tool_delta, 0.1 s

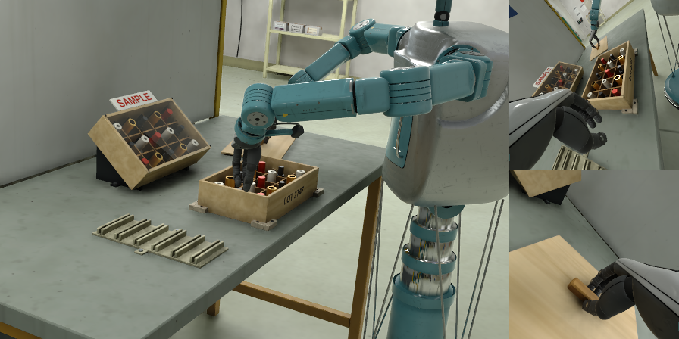R 70 599 2217, -3 100 1, -97 -3 22, 13, tips 15 34 124, 23 62 125, 6 63 125. L 17 495 1459, 0 100 0, 29 0 -96, 19, tips 15 -30 124, 24 -64 126, 6 -64 125. Base. Camera 628, 2 30 95, 100 -8 0

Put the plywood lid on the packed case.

R501500491500500500487t502521492i498489496m500492496 L500500500500500500501t500500500i500500500m500500500 B500500500
